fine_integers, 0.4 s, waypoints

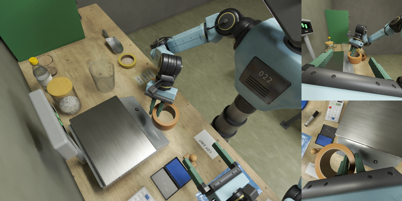R 410 -177 174, 39 25 -89, 54 -84 0, 19. L 430 62 306, -11 -99 -7, -97 12 -21, 110. Camera 677 82 838, -36 -40 -84, -81 59 7
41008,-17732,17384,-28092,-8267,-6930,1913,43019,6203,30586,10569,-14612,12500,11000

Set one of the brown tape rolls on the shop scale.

50726,-18622,18705,-29117,-5672,-7286,50,43019,6195,30627,10564,-14615,12499,11000
